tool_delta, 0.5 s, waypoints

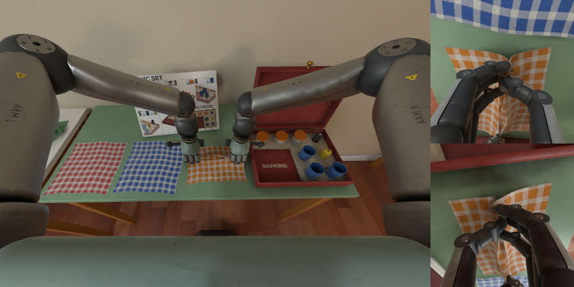R 98 614 357, 0 100 -1, -1 -1 -100, 0, tips 0 -1 141, 23 -1 142, 0 13 148, -23 0 142. L -99 615 355, -1 100 -3, -1 3 100, 0, tips 0 5 142, 23 2 142, 0 -11 147, -23 0 143. Base. Head 0 54. Camera 667, 0 81 58, 100 0 0

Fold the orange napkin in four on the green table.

R500499497500500500500t500510494i500498500m500483493r500497500 L500501496500500500500t500488493i500500500m500514495r500503499 B500499500
